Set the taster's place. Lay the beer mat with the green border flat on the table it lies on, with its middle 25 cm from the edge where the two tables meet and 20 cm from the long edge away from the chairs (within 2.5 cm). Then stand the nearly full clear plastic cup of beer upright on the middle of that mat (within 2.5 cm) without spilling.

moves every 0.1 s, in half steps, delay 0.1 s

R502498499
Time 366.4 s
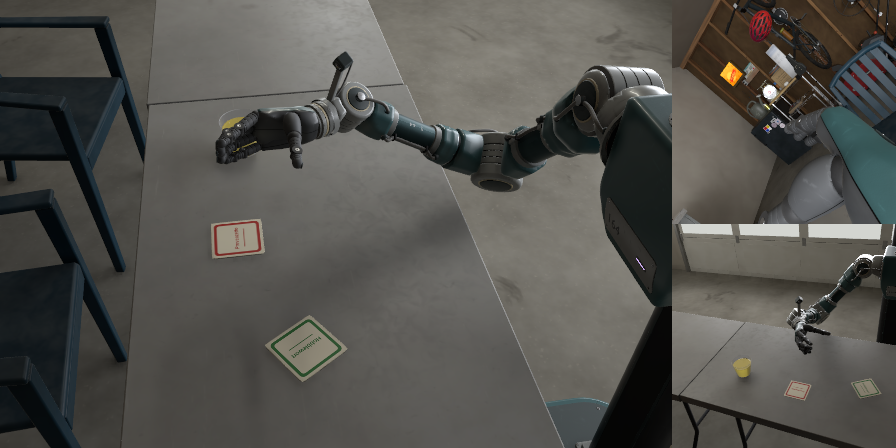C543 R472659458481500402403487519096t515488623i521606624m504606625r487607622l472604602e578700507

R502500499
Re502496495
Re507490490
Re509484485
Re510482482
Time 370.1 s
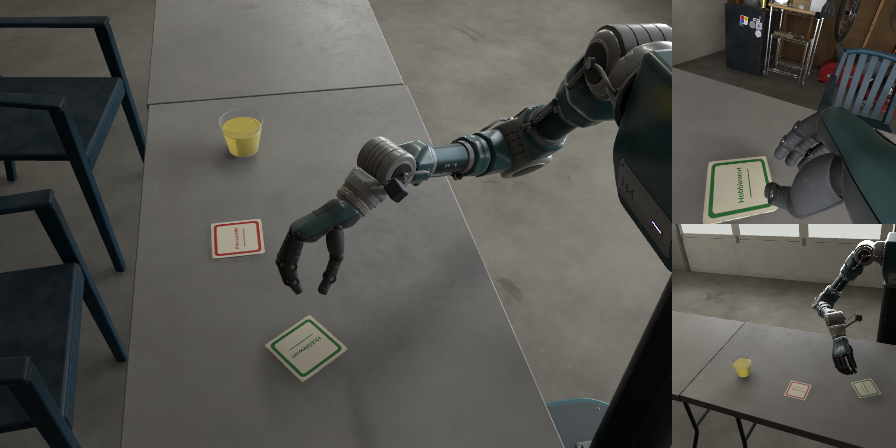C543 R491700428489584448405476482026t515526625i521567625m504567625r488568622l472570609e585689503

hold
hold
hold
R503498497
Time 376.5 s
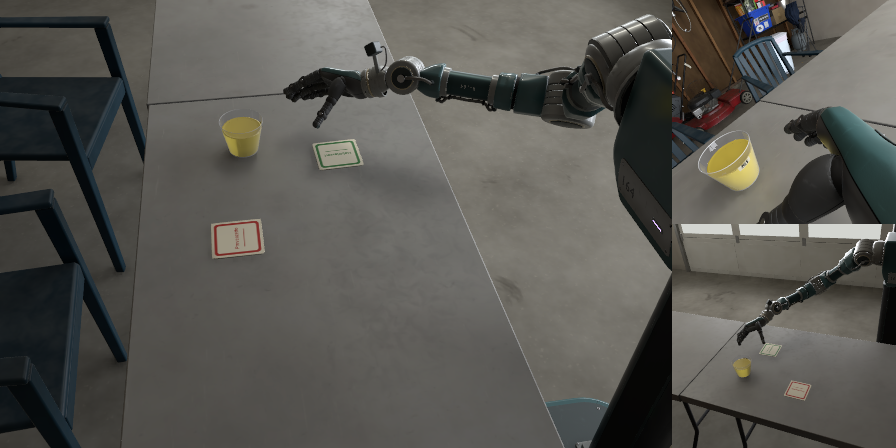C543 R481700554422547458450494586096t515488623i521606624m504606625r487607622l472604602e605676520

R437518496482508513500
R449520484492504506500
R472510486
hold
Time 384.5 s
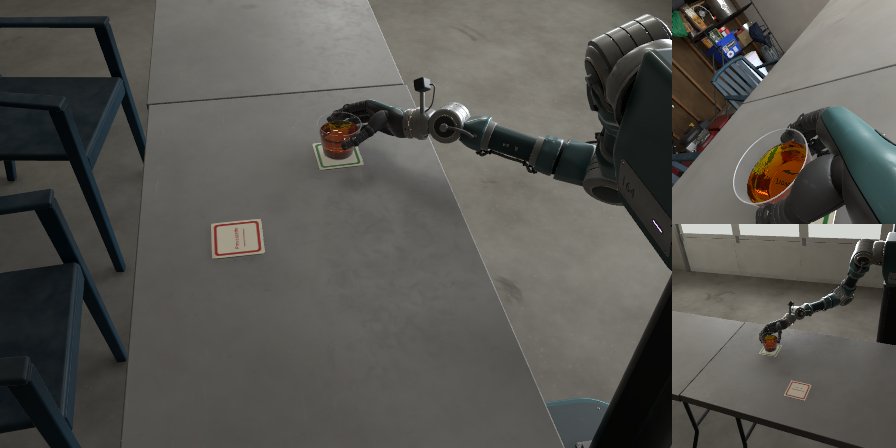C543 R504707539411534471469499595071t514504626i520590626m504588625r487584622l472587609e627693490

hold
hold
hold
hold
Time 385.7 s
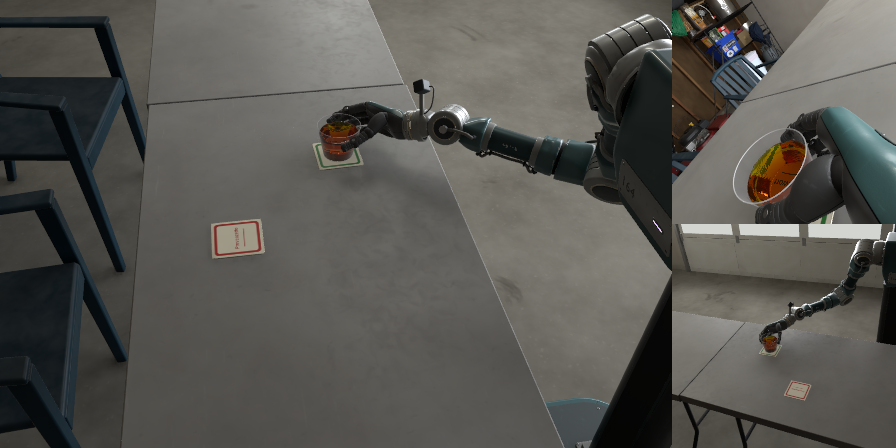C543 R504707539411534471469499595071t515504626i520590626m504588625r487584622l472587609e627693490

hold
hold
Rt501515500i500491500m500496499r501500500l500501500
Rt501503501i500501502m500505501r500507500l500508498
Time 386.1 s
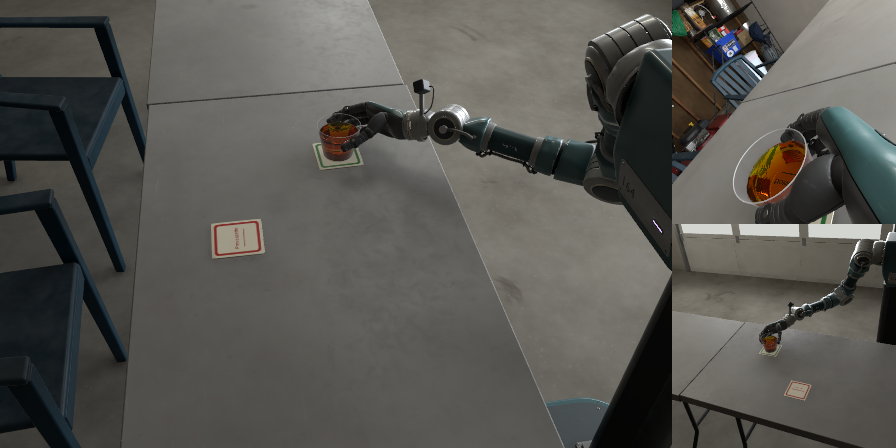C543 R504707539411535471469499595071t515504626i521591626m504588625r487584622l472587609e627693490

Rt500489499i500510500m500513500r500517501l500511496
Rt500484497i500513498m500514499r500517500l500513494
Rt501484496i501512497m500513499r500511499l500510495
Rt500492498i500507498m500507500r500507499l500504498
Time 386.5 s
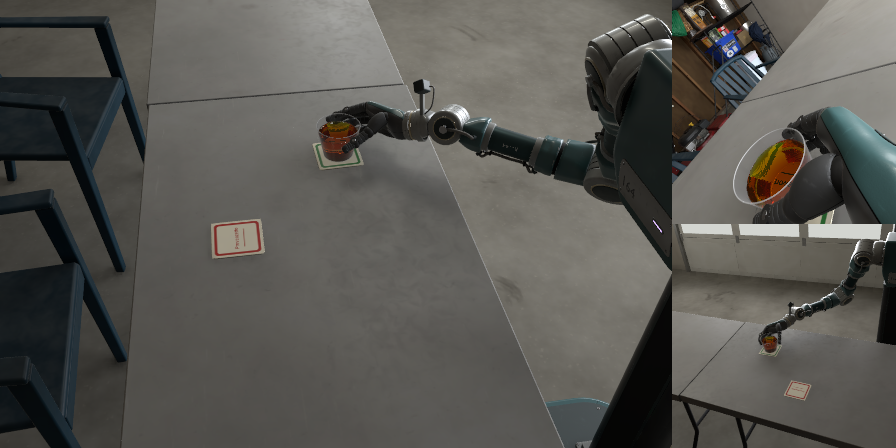C543 R504707539411534471469499595095t515492624i521602625m504601625r488601623l472601604e627693490

Rt500498499i500502499l500502499
Rt500501500i500499500
hold
hold
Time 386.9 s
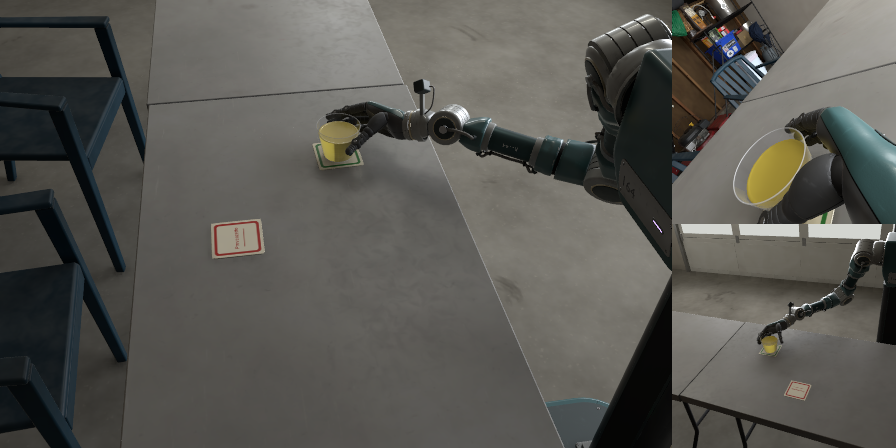C543 R504707539411534471469499595096t515487622i521606624m504607625r487607622l472604602e627693490

hold
hold
hold
hold
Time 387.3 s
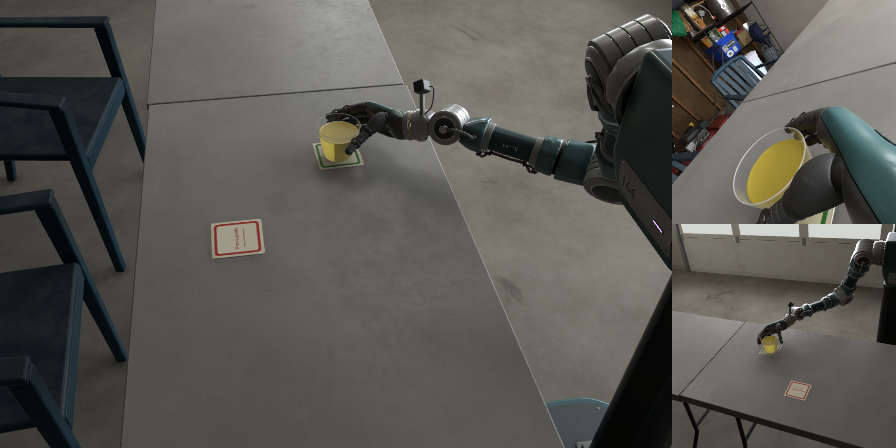C543 R504707539411534471469499595096t515487623i521606624m504607625r487607622l472604602e627693490

hold
hold
R509494500
R527486505
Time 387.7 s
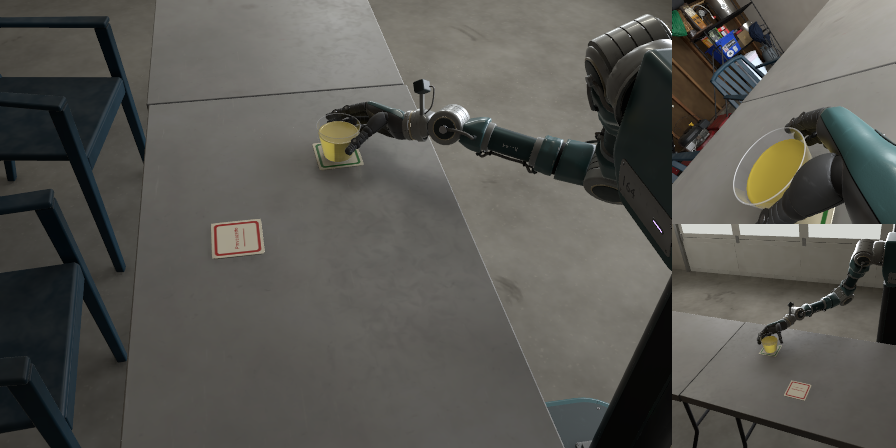C543 R504707539411534471469499595096t515487623i521606624m504607625r487607622l472604602e627693490

R548472513500500496500
R566454520502500490500
R566442518505500482500
R552436514508500474500
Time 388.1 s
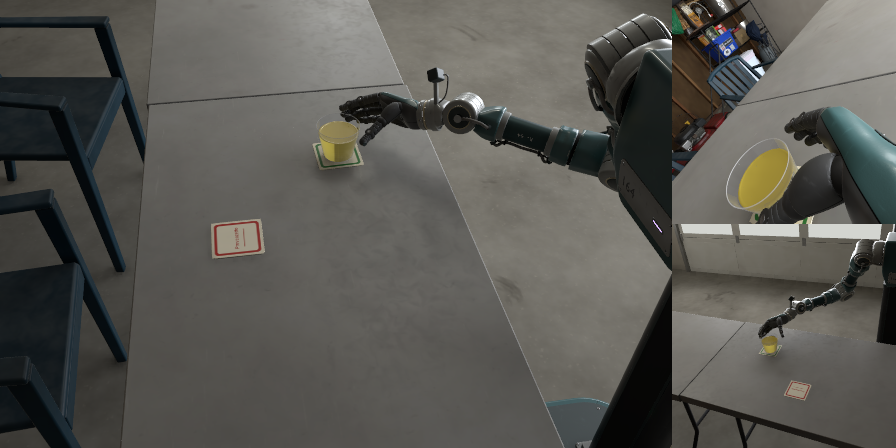C543 R515700543413539472469500595096t515487623i521606624m504607625r487607622l472604602e638687493

R540436510510500469500
R535436510511500466500
R530444508511500471500
R522456505509498476500
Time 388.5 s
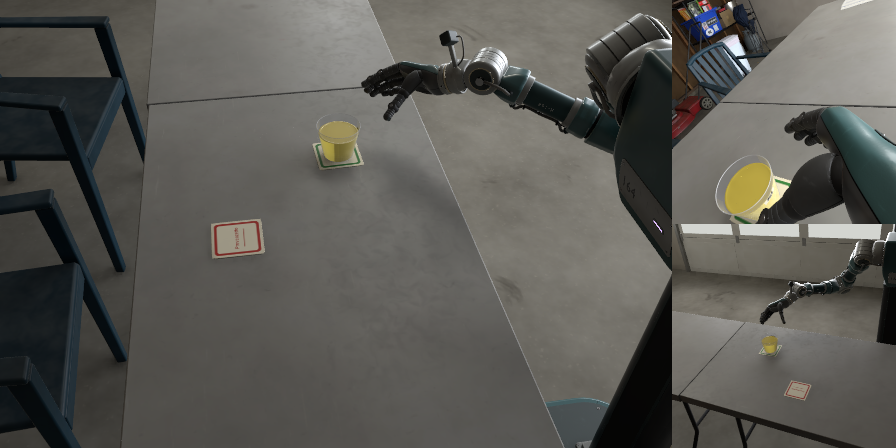C543 R524688546424560476469500595096t515487623i521606624m504607625r487607622l472604602e641680500

R514474502504498485500
R506488499
hold
R499498498502500499500
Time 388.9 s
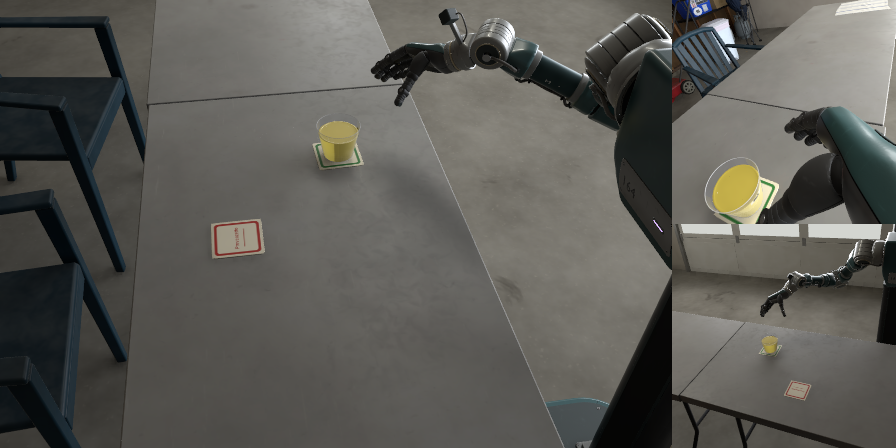C543 R527683547429567477469500595096t515487623i521606624m504607625r487607622l472604602e643677503

R499500498
hold
hold
hold
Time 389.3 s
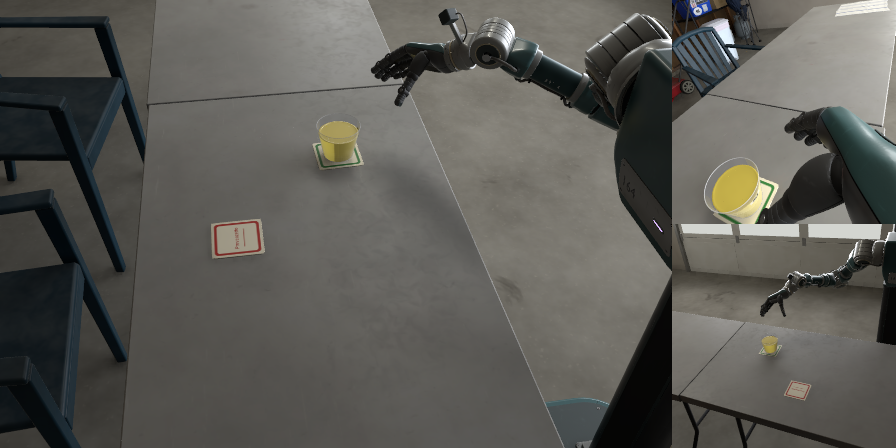C543 R527683547430567477469500595096t515487623i521606624m504607625r487607622l472604602e642677503

hold
hold
hold
hold
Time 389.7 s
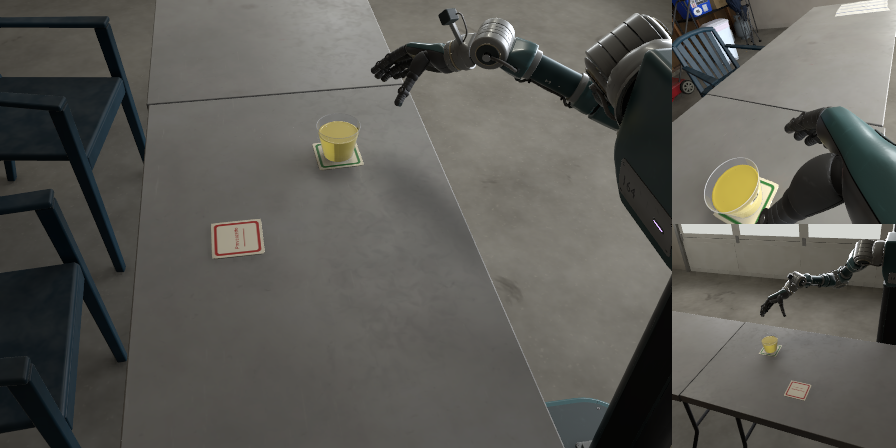C543 R527683547430567477469500595096t515487623i521606624m504607625r487607622l472604602e642677503

hold
hold
hold
hold
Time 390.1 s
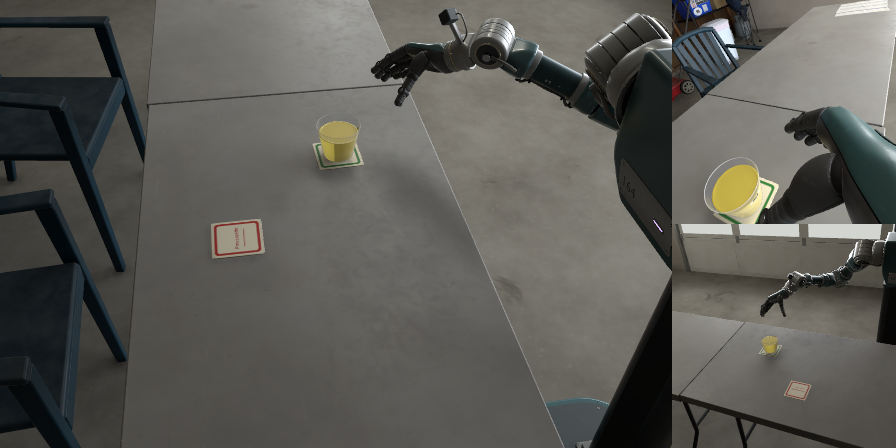C543 R527683547430567477469500595096t515487623i521606624m504607625r487607622l472604602e642677503

hold
hold
hold
hold
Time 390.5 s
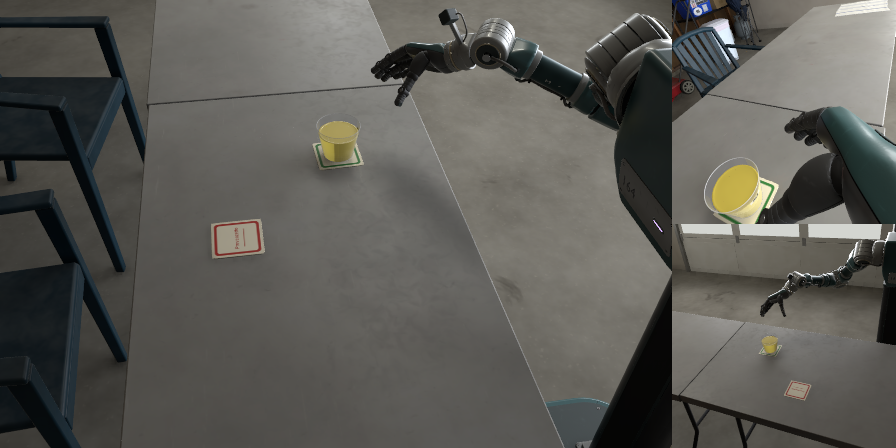C543 R527683547430567477469500595096t515487623i521606624m504607625r487607622l472604602e642677503

hold
hold
hold
hold
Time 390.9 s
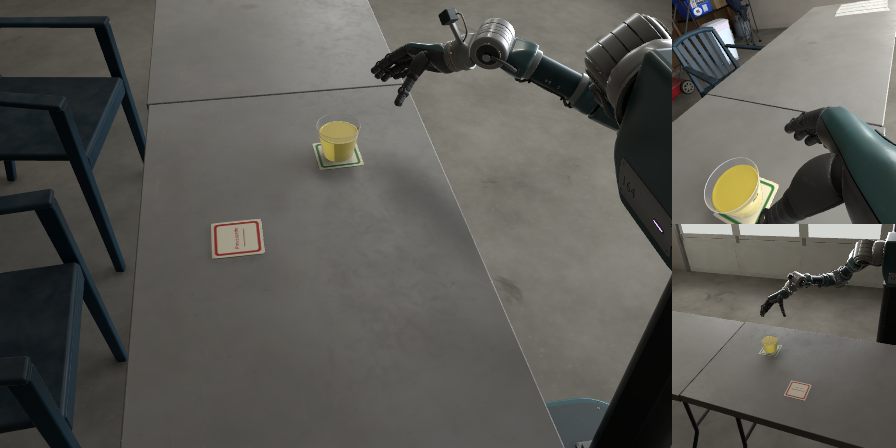C543 R527683547430567477469500595096t515487623i521606624m504607625r487607622l472604602e642677503

hold
hold
hold
hold
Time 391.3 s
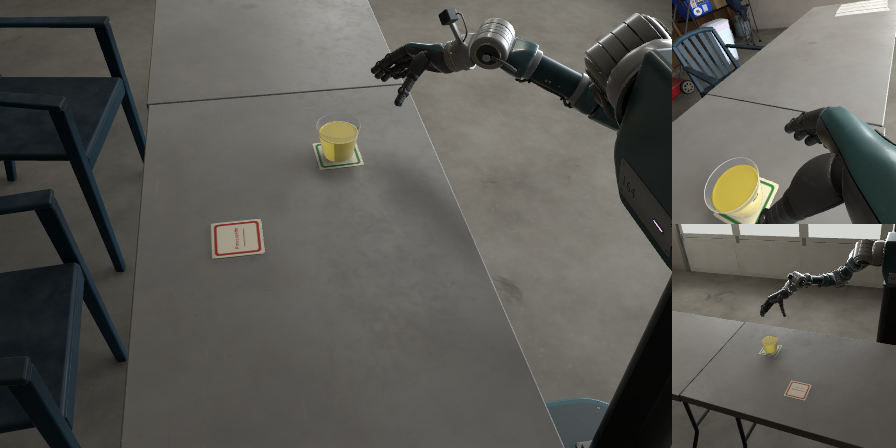C543 R527683547430567477469500595096t515487623i521606624m504607625r487607622l472604602e642677503

hold
hold
hold
hold
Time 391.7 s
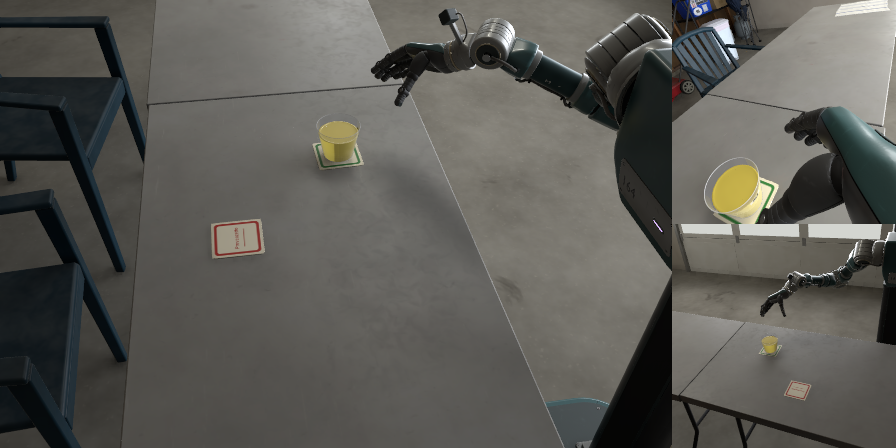C543 R527683547430567477469500595096t515487623i521606624m504607625r487607622l472604602e642677503

done
